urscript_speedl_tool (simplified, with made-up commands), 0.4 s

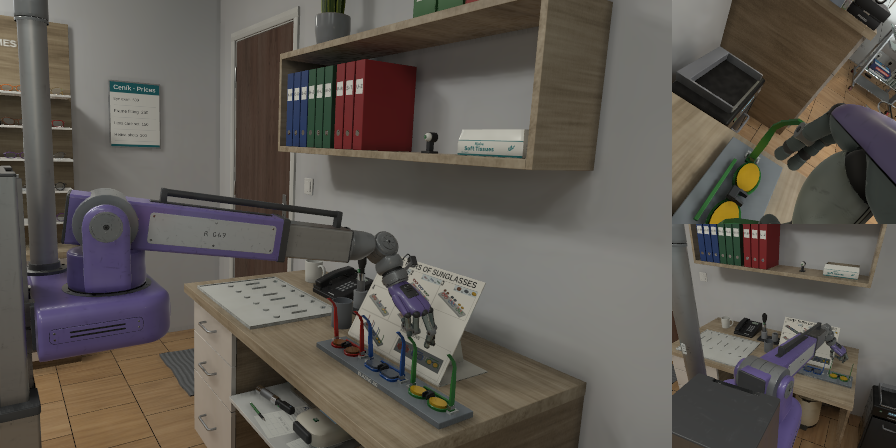R 217 446 1175, 11 99 11, 55 3 -83, 49, tips 11 18 120, 24 82 123, 7 82 123, -9 31 78, -18 32 70. Base. Camera 618, 1 15 99, 100 -4 0

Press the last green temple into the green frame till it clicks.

speedl(in_tool([0.001, -0.001, -0.067, 0.00, -0.01, 0.00]), a=5)
rq_move(79)
set_thumb([0.006, -0.008, 0.002])
set_index([0.000, 0.000, 0.000])
set_middle([0.000, 0.000, 0.000])
set_ring([0.000, 0.000, 0.000])
set_little([0.000, 0.000, 0.000])
set_base([0.000, 0.000, 0.000])
